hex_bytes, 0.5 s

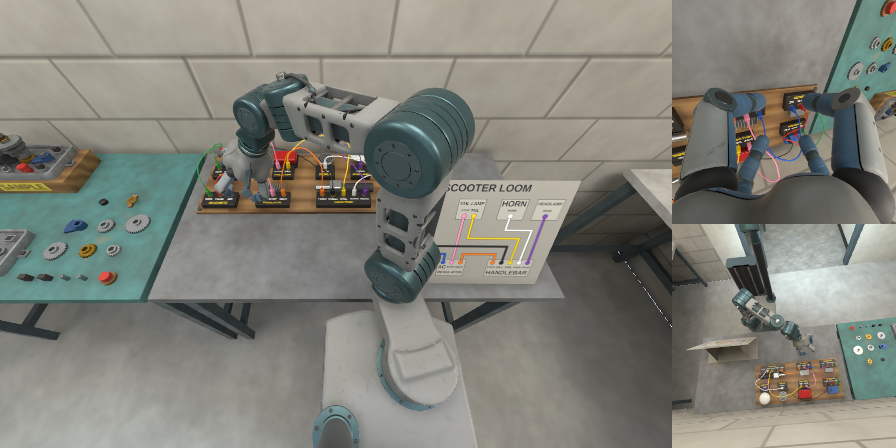R -242 482 449, -43 89 17, -66 -44 61, 70, tips 0 -45 158, 45 0 157, 0 44 157, -45 0 158. Base. Head 2 56. Camera 1535, 0 83 56, 100 0 0

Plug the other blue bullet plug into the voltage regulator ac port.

8977E2460A7991274D901800800800800800800800800800800800800800800800800800
